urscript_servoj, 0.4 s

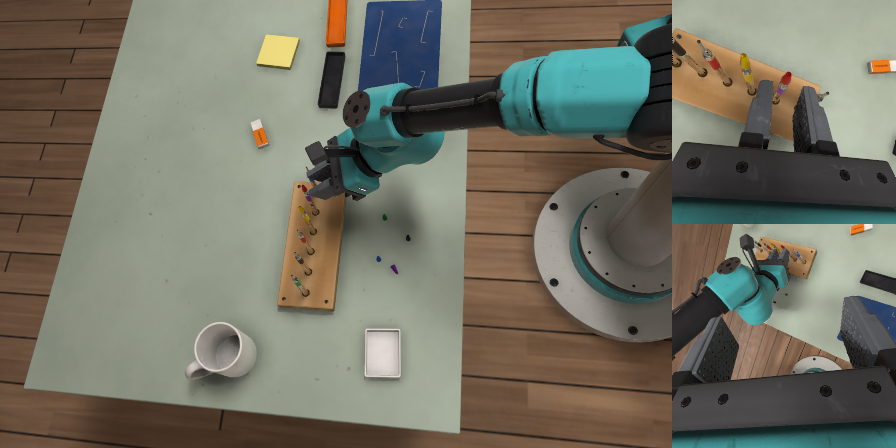R joints -18 5 106 -16 30 -161, 588 -209 1261, 64 32 -70, 16 -94 -30, 94. L joints -22 55 78 85 -23 89, 782 -49 937, 79 -10 -60, -13 -99 0, 22. Camera 731 385 1783, 5 -39 -92, -96 25 -15
servoj([-0.3164, 0.0904, 1.8577, -0.2735, 0.5284, -2.8096]) # right
rq_move(0) # right
servoj([-0.3804, 0.9664, 1.3565, 1.4890, -0.4092, 1.5552]) # left
rq_move(196) # left

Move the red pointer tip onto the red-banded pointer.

servoj([-0.3643, 1.0090, 1.2932, 1.5255, -0.3956, 1.5035]) # left
